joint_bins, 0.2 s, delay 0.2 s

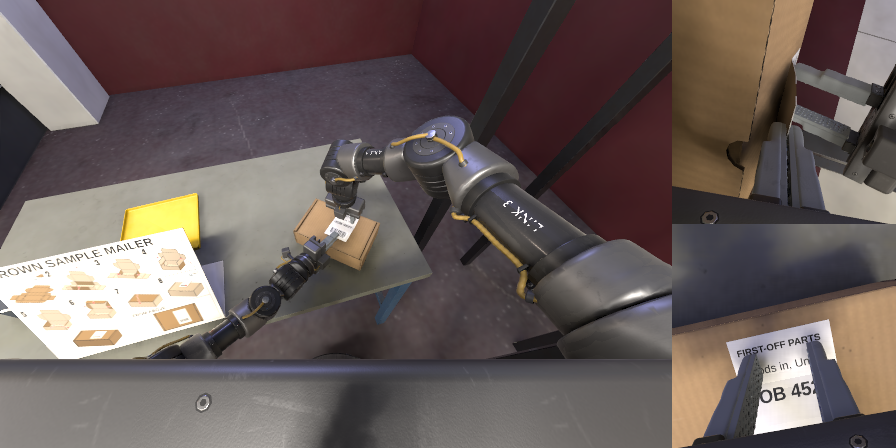R joints 81 -10 -127 53 -57 2 6, 602 -35 91, 17 -8 -98, -44 -90 0, 35. L joints 7 14 -47 87 7 -4 -72, 527 6 93, 78 -60 -17, 16 -7 98, 0. Torso joints 880. Base. Head 0 56. Camera 120 0 764, 56 0 -83, 0 -100 0

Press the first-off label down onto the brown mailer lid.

128 128 128 128 128 128 128 81 128 128 128 130 128 126 128 35 128 128 128 128 128 128
